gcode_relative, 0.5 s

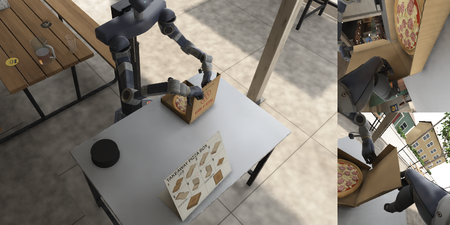R 620 -108 1107, 23 16 -96, 26 94 22, 52, tips 14 1 124, 15 93 125, 7 43 74, -10 41 66, -21 39 59. L 587 135 955, 87 -4 -48, 4 100 0, 9, tips 18 -29 107, 18 -62 107, 7 -44 68, -10 -42 59, -22 -41 53. Base. Camera 1209 -1069 2389, -39 48 -79, 74 67 4

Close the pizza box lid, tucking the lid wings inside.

T1 G91 G1 X-24.5 Y0.0 Z1.0 A0.0 B0.0 C-1.5 S51.5
T2 G91 G1 X-45.7 Y47.8 Z46.8 A-3.7 B12.3 C2.0 S26.2
T2 M100 (thumb) -1.7 8.0 0.0
T2 M100 (index) -1.5 -11.0 0.5
T2 M100 (middle) 0.0 -0.4 2.8
T2 M100 (ring) 0.1 0.0 4.7
T2 M100 (little) -0.1 0.6 2.5
